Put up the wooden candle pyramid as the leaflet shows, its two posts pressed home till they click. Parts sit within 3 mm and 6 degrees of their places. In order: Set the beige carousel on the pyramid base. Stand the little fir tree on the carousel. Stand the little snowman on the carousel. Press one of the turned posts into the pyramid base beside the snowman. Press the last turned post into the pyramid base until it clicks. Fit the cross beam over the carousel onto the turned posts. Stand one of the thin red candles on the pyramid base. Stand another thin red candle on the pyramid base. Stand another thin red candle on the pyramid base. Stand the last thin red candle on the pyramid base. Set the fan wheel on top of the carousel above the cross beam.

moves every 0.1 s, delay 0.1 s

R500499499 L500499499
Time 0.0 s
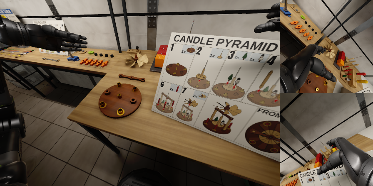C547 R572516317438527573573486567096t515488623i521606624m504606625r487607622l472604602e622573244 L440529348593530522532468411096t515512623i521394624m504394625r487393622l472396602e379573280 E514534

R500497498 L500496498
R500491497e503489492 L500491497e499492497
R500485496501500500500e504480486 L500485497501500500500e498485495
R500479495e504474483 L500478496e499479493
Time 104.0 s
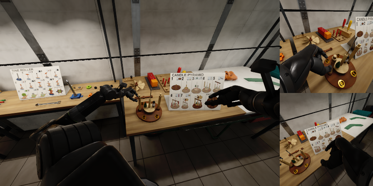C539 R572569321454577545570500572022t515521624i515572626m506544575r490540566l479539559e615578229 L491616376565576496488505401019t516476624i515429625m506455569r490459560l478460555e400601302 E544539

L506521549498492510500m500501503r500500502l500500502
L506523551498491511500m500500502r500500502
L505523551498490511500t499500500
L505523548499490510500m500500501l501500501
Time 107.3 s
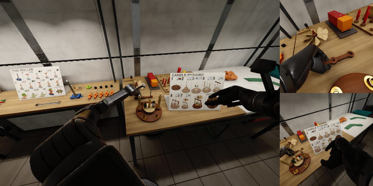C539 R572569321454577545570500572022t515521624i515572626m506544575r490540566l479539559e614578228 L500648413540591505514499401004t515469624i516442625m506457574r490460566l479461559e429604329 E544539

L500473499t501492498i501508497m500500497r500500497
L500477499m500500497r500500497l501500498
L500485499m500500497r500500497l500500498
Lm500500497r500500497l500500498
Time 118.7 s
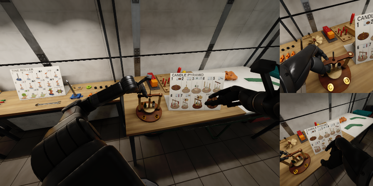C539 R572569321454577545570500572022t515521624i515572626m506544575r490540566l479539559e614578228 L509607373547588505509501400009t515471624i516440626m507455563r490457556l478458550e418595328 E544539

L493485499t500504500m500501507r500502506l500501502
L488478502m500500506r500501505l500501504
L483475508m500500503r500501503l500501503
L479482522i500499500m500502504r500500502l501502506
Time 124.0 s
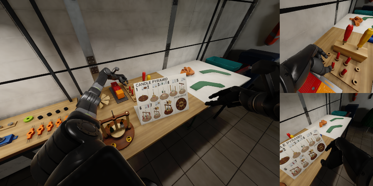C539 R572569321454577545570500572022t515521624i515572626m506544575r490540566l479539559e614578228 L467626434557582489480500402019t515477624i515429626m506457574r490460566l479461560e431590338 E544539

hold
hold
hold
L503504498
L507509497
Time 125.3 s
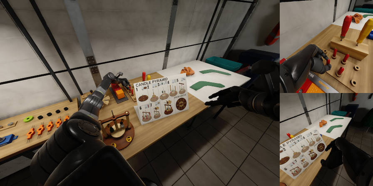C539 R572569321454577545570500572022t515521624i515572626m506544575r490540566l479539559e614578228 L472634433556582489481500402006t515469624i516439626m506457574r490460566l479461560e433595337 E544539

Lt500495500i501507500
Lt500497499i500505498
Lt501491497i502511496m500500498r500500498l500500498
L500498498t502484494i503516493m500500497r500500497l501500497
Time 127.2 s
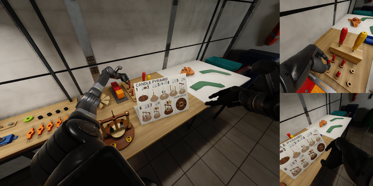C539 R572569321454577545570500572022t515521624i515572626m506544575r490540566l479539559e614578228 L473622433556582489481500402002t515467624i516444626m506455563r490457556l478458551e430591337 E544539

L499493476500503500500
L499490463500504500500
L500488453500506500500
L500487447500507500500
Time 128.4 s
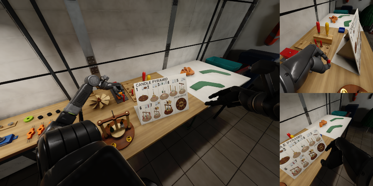C539 R572569321454577545570500572022t515521624i515572626m506544575r490540566l479539559e615578228 L466613376552582476457501409002t515467624i516444626m506455563r490457556l478458551e404605302 E544539

L473506451499508499500e493510457
L470508452499508500500
L470510453499508500500
L470510454500507500500
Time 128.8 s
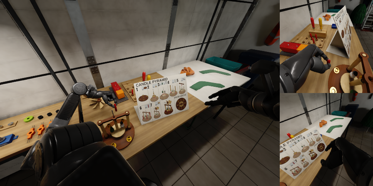C539 R572569321454577545570500572022t515521624i515572626m506544575r490540566l479539559e615578228 L454616356549582471448500414002t515467624i516444626m506455563r490457556l478458551e401609284 E544539

L474513460500507500500
L480518469499507500500
L488521481499505500500
L495520491499504500500
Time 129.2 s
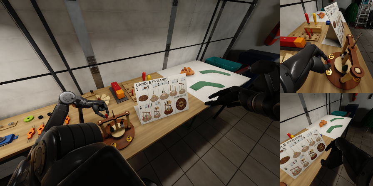C539 R572569321454577545570500572022t515521624i515572626m506544575r490540566l479539559e615579229 L444622341546582466441500419002t515467624i516444626m506455563r490457556l478458551e402612268 E544539

L499514498
hold
hold
hold
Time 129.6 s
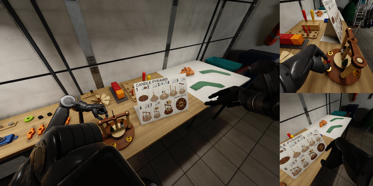C539 R572569321454577545570500572022t515521624i515572626m506544575r490540566l479539559e615578229 L443627339546582465439500421002t515467624i516444626m506455563r490457556l478458551e403613265 E544539

hold
hold
L502499501
L503500501
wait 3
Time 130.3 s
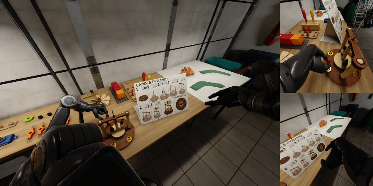C539 R572569321454577545570500572022t515521624i515572626m506544575r490540566l479539559e615578229 L444628339546582465439500421002t515467624i516444626m506455563r490457556l478458551e403613266 E544539

L501499500
L502500501500500498500
L502501501499500497500
L502502501
L502501500499500499500
hold
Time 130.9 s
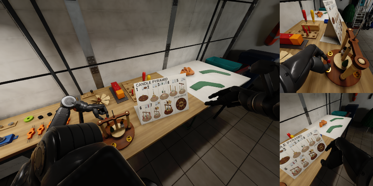C539 R572569321454577545570500572022t515521624i515572626m506544575r490540566l479539559e615578229 L444628340548580464439501421002t515467624i516444626m506455563r490457556l478458551e403613266 E544539

L501500499
L501501500
L501503500
L501505500
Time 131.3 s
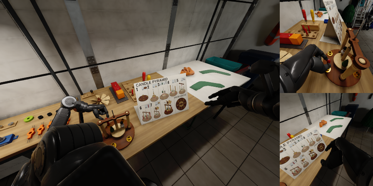C539 R572569321454577545570500572022t515521624i515572626m506544575r490540566l479539559e615578229 L444629340548580464439501421002t515467624i516444626m506455563r490457556l478458551e404614266 E544539

L501505500
L501505500
L501505500
L501505500
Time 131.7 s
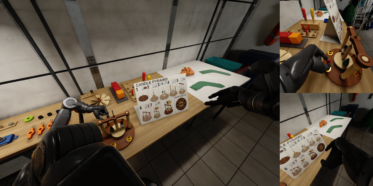C539 R572569321454577545570500572022t515521624i515572626m506544575r490540566l479539559e615578229 L444631340548580464439501421002t515467624i516444626m506455563r490457556l478458551e404614266 E544539

L501504500
L501504500
L501504500
hold
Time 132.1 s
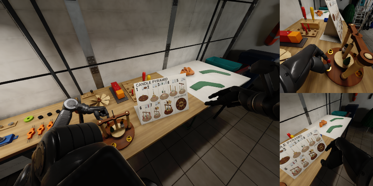C539 R572569321454577545570500572022t515521624i515572626m506544575r490540566l479539559e615578229 L444633340548580464439501421002t515467624i516444626m506455563r490457556l478458551e405615265 E544539

hold
hold
L502499500t501486496i502515494
L502498499t500495499i501506498
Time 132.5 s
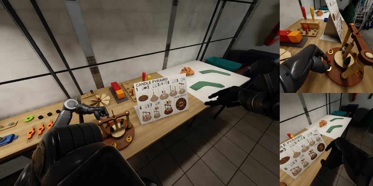C539 R572569321454577545570500572022t515521624i515572626m506544575r490540566l479539559e614578229 L444634340549580464439501421002t516467624i516444626m506455563r490457556l478458551e405615265 E544539

L501498499t500501500i500499500
L501498500t500501500
L501497500t500501500i500498500
L500496501t500502500i500498500
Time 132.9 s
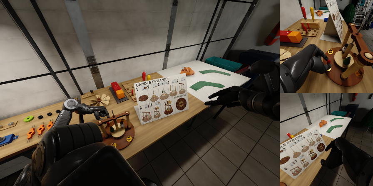C539 R572569321454577545570500572022t515521624i515572626m506544575r490540566l479539559e615578229 L444633340548580464439501421005t515469625i516442626m506455563r490457556l478458551e405615265 E544539

L497492503t500505499i499494499m500500501r500500501l500500501
L493486507t500502500i499496500m500502503r500502502l501502502
L490479512t500506500i499492500m500501507r501503504l501502503
L490474519500499499500t500507500i500491500m500500505r500501506l501502505
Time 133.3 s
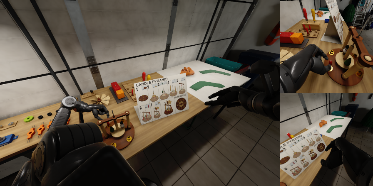C539 R572569321454577545570500572022t515521624i515572626m506544575r490540566l479539559e615578229 L442629342548580464439501421010t515472624i515437626m506456565r490459557l478459552e403614267 E544539

L494473530500495499500t500505500i500493499m500500503r500500504
L499474540499492499500t500501500m500500502r500500502
L503474547499490499500i500499500m500500502r500500502l500500502
L504475549500489499500m500500502r500500502
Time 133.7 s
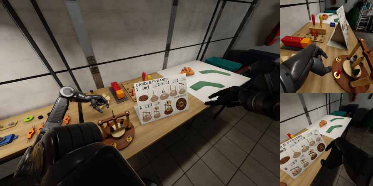C539 R572569321454577545570500572022t515521624i515572626m506544575r490540566l479539559e615578229 L440619356552579467445501416019t515477624i515429625m506457570r490459562l479461556e400609278 E544539

L505475549500489499500m500500502r500500502l500500502
L506476549500489499500m500500502r500500502
L508479551500489499500m500500502r500500502l500500501
L510483552500488499500m500500502l501500501
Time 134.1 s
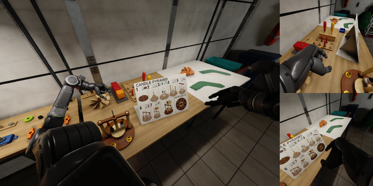C539 R572569321454577545570500572022t515521624i515572626m506544575r490540566l479539559e615578228 L442609377558577475459501409019t515477624i515429626m506457572r490459565l478461559e399604294 E544539

L515488552500488499500m500500502
L518493551500487499500e505481531
L522500550500487499500
L525506548500487499500
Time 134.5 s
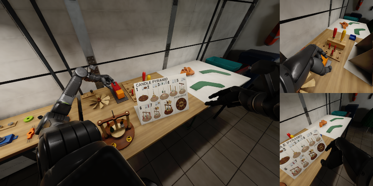C539 R572569321454577545570500572022t515521624i515572626m506544575r490540566l479539559e615578228 L448605399563576484475501403019t515477624i515429626m506457574r490459566l479461559e401596309 E544539

L528511545500488499500
L531516543500488499500
L532519541500488499500
L532521540501488499500
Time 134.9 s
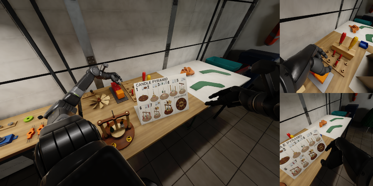C539 R572569321454577545570500572022t515521624i515572626m506544575r490540566l479539559e615578228 L459610418566575494491500400019t515477624i515429626m506457574r490459566l479461559e406589320 E544539

L532522540501489499500
L533523538500489499500
L533523529500490499500
L531523518501491499500
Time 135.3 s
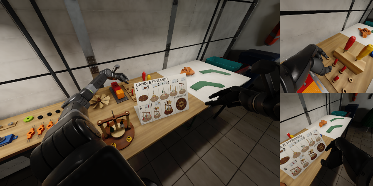C539 R572569321454577545570500572022t515521624i515572626m506544575r490540566l479539559e615578228 L471619435568574503506499400019t515477624i515429626m506457574r490459566l479461559e418589332 E544539

L524520509501493500500
L516514502501496500500
L509506499500498500500
L504502498500499500500
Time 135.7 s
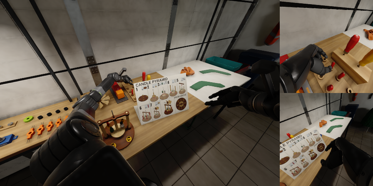C539 R572569321454577545570500572022t515521624i515572626m506544575r490540566l479539559e614578228 L479626439568573509514500401019t515477624i515429626m506457574r490459566l479461559e427593335 E544539

hold
hold
hold
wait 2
L500498497
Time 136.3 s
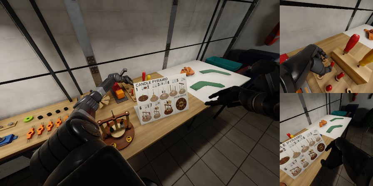C539 R572569321454577545570500572022t515521624i515572626m506544575r490540566l479539559e614578228 L480627439567573510515500401019t515477624i515429626m506457574r490459566l479461559e428594335 E544539

L499498497
hold
hold
hold
L505503499
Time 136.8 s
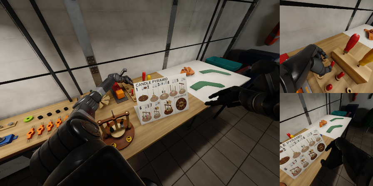C539 R572569321454577545570500572022t515521624i515572626m506544575r490540566l479539559e614578228 L480627439567573510515500401019t515477624i515429626m506457574r490459566l479461559e427594335 E544539

L509508500
L513512500
L513512500t500497500i500503500
L512510500t500495500i500505500
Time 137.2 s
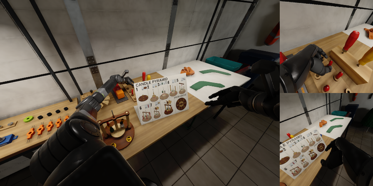C539 R572569321454577545570500572022t515521624i515572626m506544575r490540566l479539559e614578228 L484631439567573509515499401019t515477624i515429626m506457574r490459566l479461559e430596335 E544539

L509508500i500505500
L505504499t500496500i500506500
Lt500496500i500506500
Lt499496500i500506500
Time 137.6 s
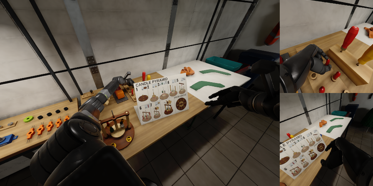C539 R572569321454577545570500572022t515521624i515572626m506544575r490540566l479539559e614578228 L487634440567573510515500401010t516471624i515436626m506457574r490459566l479461559e434597336 E544539

Lt499496500i500506500
Lt500496500i501506500
Lt500496500i501506500
Lt501496499i501505498
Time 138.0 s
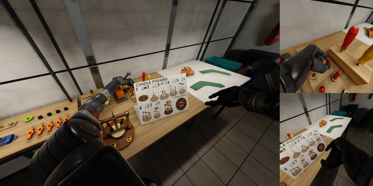C539 R572569321454577545570500572022t515521624i515572626m506544575r490540566l479539559e614578228 L487634440567573510515500401004t515468625i516441626m506457574r490459566l479461559e434597336 E544539

L500497499t501490497i502511496m500500498r500500498l500500498
L500492499t502483494i503516493m500500497r500500497
L500484499t502482493i503516493m500500497l500500497
L500477498i502518493m500500497r500500497
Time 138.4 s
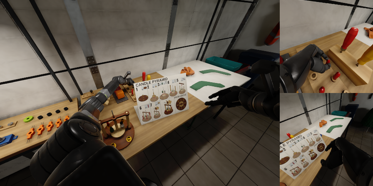C539 R572569321454577545570500572022t515521624i515572626m506544575r490540566l479539559e614578228 L487633440567573510515500401001t515466624i517443626m506457572r490459564l479461558e434597336 E544539

L500473498m500500497r500500497l501499498
L500476498m500500497l501499498
L500481499t502483495m500500497r500500497l501499498
L500488499
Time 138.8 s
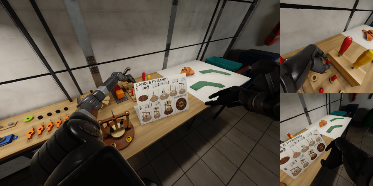C539 R572569321454577545570500572022t515521624i515572626m506544575r490540566l479539559e614578228 L487623440567573510515500401001t515466624i516443626m507456568r490459561l479460555e431594337 E544539

Lm500500497r500499497l500500498
hold
Lm500500497r500499498l500500498
hold
hold
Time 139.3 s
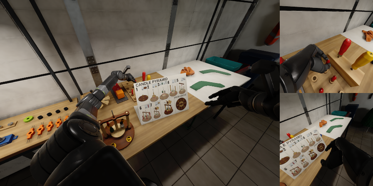C539 R572569321454577545570500572022t515521624i515572626m506544575r490540566l479539559e614578228 L487622440567573510515500401001t515466624i516443626m507456564r490459557l479459552e431593337 E544539

L501495492500501500500m500499499r499499499l500499499
L501492484500503500500
L501486475500505500500
L501482467500507500500
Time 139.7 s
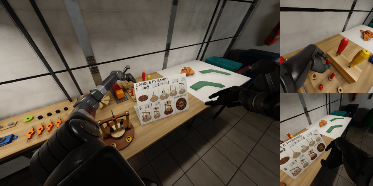C539 R572569321454577545570500572022t515521624i515572626m506544575r490540566l479539559e614578228 L487620436568573508512500401002t515466624i516443626m507455563r490458556l478458551e428593335 E544539

L503478459500508500500e465484485
L504477453500509500500
L504476451500510500500
L504477450500511499500
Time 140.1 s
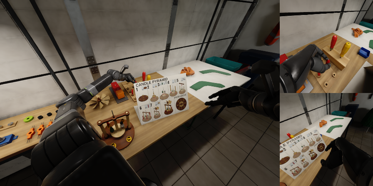C539 R572569321454577545570500572022t515521624i515572626m506544575r490540566l479539559e615578228 L488612419568573501501500400002t515466624i516443626m507455563r490458556l478458551e414587329 E544539

L502479449500511499500
L499484449499511500500
L494489448499512500500
L490494448500512500500
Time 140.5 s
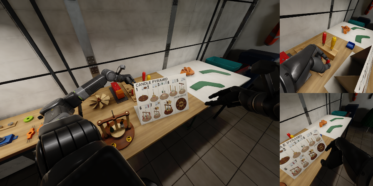C539 R572569321454577545570500572022t515521624i515572626m506544575r490540566l479539559e614579228 L489604398567573491486500401002t515466624i516443626m507455563r490458556l478458551e404586320 E544539

L485501449500511500500
L483507451499511500500
L480513453499511500500
L478517456500511500500
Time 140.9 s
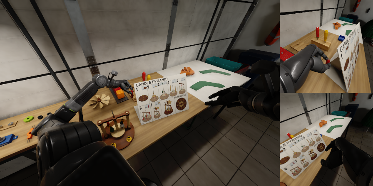C539 R572569321454577545570500572022t515521624i515572626m506544575r490540566l479539559e615579228 L482606377565573480471500404002t515466624i516443626m507455563r490458556l478458551e400597306 E544539

L476520457500511500500
L476521458500511500500
L476521459499510500500
L479521463499509500500
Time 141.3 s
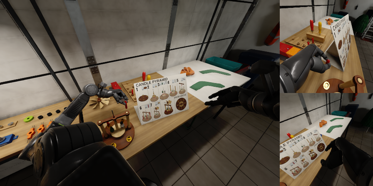C539 R572569321454577545570500572022t515521624i515572626m506544575r490540566l479539559e615578228 L473614360562573472458501409002t515466624i516443626m507455563r490458556l478458551e399605288 E544539

L484524472500509500500
L490526482500508500500
L495522491499506500500
L499516497
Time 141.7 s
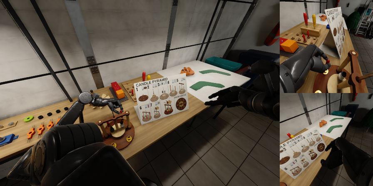C539 R572569321454577545570500572022t515521624i515572626m506544575r490540566l479539559e615578229 L466624349558573465448500415002t515466624i516443626m507455563r490458556l478458551e399609276 E544539

L501509500500502500500
hold
L501499500500500501500
hold
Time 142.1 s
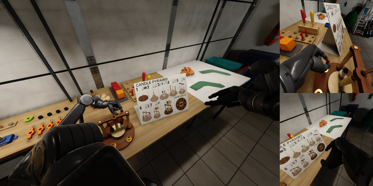C539 R572569321454577545570500572022t515521624i515572626m506544575r490540566l479539559e615578228 L466628349557573463445500416002t515466624i516443626m507455563r490458556l478458551e400610275 E544539

hold
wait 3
L501500501
hold
hold
